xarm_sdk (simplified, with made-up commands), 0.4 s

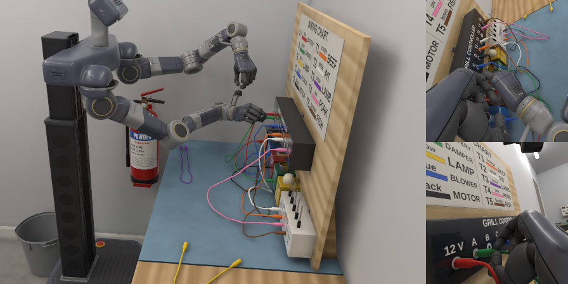R 675 -6 243, 91 -34 -24, -9 -73 68, 0, tips 17 36 107, 19 53 109, 6 45 63, -10 43 56, -22 42 51. L 565 95 329, -1 3 -100, -39 92 3, 9, tips 17 -30 107, 18 -64 108, 6 -44 74, -10 -40 66, -21 -39 60. Base. Camera 464 -1458 786, 0 91 -41, 100 2 7
right.set_servo_cartesian([674.9, -5.7, 243.5, 109.7, -43.7, 55.3])
right.set_gripper_position(0)
right.move_thumb(16.7, 36.5, 106.6)
right.move_index(19.0, 52.7, 108.9)
right.move_middle(6.1, 44.8, 62.7)
right.move_ring(-10.3, 43.2, 55.5)
right.move_little(-21.8, 41.7, 51.0)
left.set_servo_cartesian([565.2, 95.0, 329.4, 178.4, 0.2, -157.2])
left.set_gripper_position(82)
left.move_thumb(17.4, -29.7, 106.6)
left.move_index(17.7, -64.4, 107.9)
left.move_middle(6.1, -43.6, 73.8)
left.move_ring(-9.8, -39.9, 66.0)
left.move_little(-21.5, -38.8, 59.6)
base.move(0.0, 0.0, 0.0)

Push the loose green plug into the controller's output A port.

right.set_servo_cartesian([684.3, -5.6, 242.9, 109.8, -43.6, 55.3])
right.set_gripper_position(3)
right.move_thumb(19.7, 55.9, 95.0)
right.move_index(22.9, 34.2, 95.2)
right.move_middle(6.1, 44.8, 62.8)
right.move_ring(-10.6, 42.6, 55.9)
right.move_little(-21.3, 41.6, 51.3)
left.set_servo_cartesian([565.4, 95.0, 329.3, 178.4, 0.2, -157.2])
left.move_thumb(17.4, -29.8, 106.6)
left.move_index(17.9, -63.8, 107.2)
left.move_middle(6.0, -43.7, 74.1)
left.move_ring(-9.9, -39.9, 66.0)
left.move_little(-21.3, -38.7, 59.6)
base.move(0.0, -0.2, 0.0)
